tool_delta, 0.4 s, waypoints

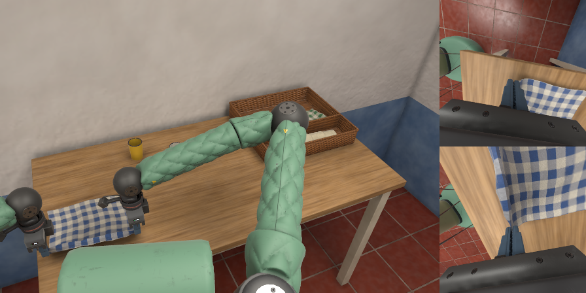R -233 949 740, 1 100 -3, -35 3 93, 2. L -496 953 652, 1 100 -2, -36 2 93, 2. Base. Camera 1019, 2 63 78, 100 -4 0

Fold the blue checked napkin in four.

R499535475510500499502 L499531479509500499503 B500500500
